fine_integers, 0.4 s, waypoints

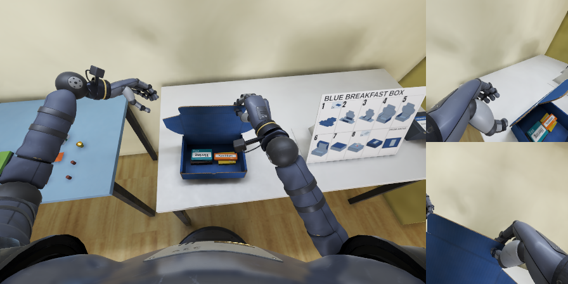R 520 -78 283, 62 36 -69, 74 2 67, 0, tips 17 41 122, 21 53 126, 6 52 125, -13 50 122, -28 49 109. L 575 223 253, -16 -65 -74, -97 24 0, 50, tips 15 -14 124, 20 -79 125, 4 -80 125, -13 -80 122, -27 -82 109. Base. Head 0 58. Camera 116 0 726, 53 0 -85, 0 -100 0
52032,-7849,28331,17291,20409,10703,0,1692,4147,12232,2059,5292,12577,614,5179,12495,-1318,5031,12242,-2774,4902,10946,57491,22312,25261,15469,-19679,5947,5013,1495,-1433,12420,2050,-7914,12532,416,-7979,12548,-1257,-7988,12178,-2720,-8236,10886,0,0,0,16,10177

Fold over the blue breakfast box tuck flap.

51301,-7839,24229,14560,18400,12604,0,2079,7484,10258,1826,2790,11374,521,3997,11843,-1108,4332,11933,-2765,4896,10946,57723,22373,25195,15483,-19741,5954,4964,1515,-1402,12406,2051,-7981,12533,412,-7987,12543,-1260,-7952,12176,-2725,-8216,10889,-1,-1,3,21,10177
